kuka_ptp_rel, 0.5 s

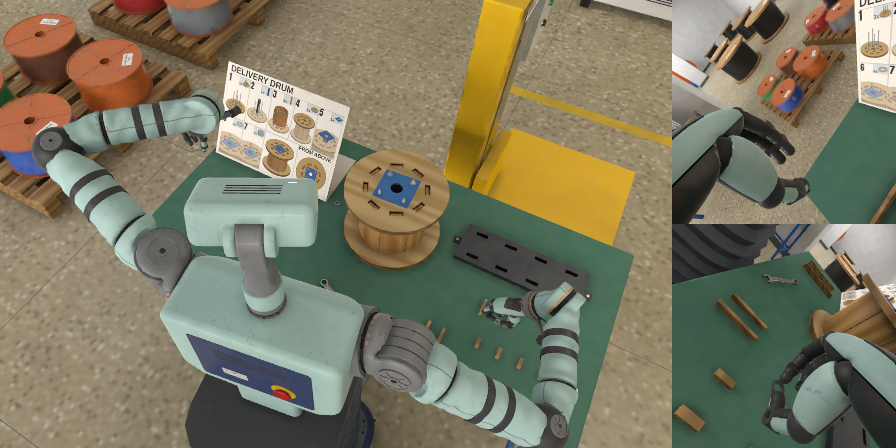R joints -7 64 4 96 -108 97 69, 311 -427 86, 0 2 -100, 18 98 2, 4, tips 14 26 90, 15 50 91, 5 36 58. L joints 101 93 -86 125 122 -128 161, 398 375 348, 0 0 -100, -41 -91 0, 27, tips 13 -20 104, 18 -59 105, 3 -59 105. Torso joints 346. Base. Camera -332 -259 1289, 54 21 -82, 34 -94 -1

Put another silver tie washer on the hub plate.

R: PTP_REL {A1 4.64, A2 -0.34, A3 -2.00, A4 4.32, A5 -1.71, A6 0.10, A7 7.72}
R: GRIP(2.2)
L: GRIP(26.6)
